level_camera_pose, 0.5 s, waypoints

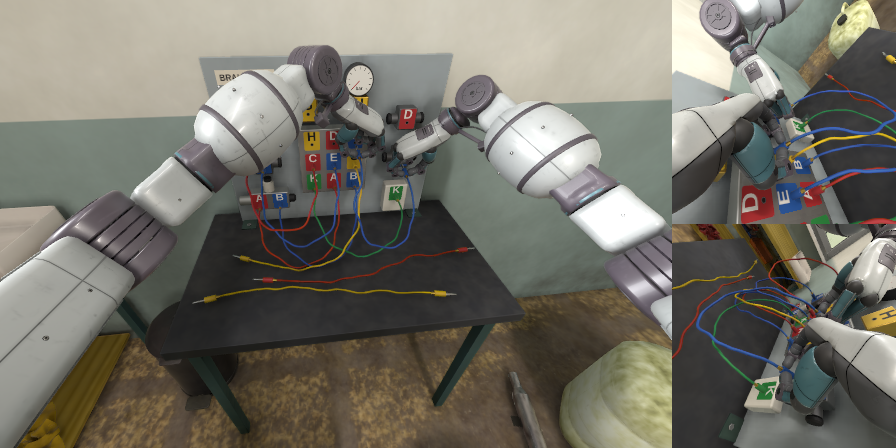R 195 364 694, -4 92 39, -100 -1 -9, 0, tips 24 43 133, 27 71 135, 9 56 79. L 60 301 677, -7 92 38, -98 -1 -18, 0, tips 24 -44 133, 28 -71 135, 9 -56 79. Base. Head -3 38. Camera 556, 0 62 79, 100 0 0
R549591424496592539400499491000t500500500i500500500m500500500 L515575419493592538402499482000t500500500i500500500m500500500 B500500500 E500500

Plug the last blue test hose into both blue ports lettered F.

R549591423496592539400499492000t501505498i501494497m500500499 L515575419493592538402500482000t501495498i500506497m500500499
